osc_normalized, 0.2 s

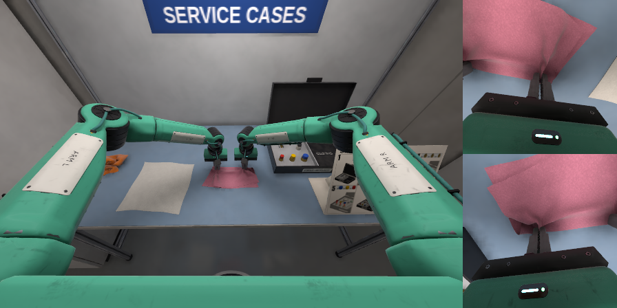R 664 -69 19, -1 0 -100, -1 100 0, 2. L 659 76 19, 1 0 -100, -3 100 0, 5. Base. Head 0 46. Camera 138 0 661, 69 0 -72, 0 -100 0

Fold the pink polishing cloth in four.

[0.005, -0.010, 0.006, 0.001, 0.003, 0.000, 0.69, 0.002, 0.016, -0.002, 0.000, 0.004, -0.001, 0.67, 0.000, 0.000, 0.000, 0.000, 0.000]
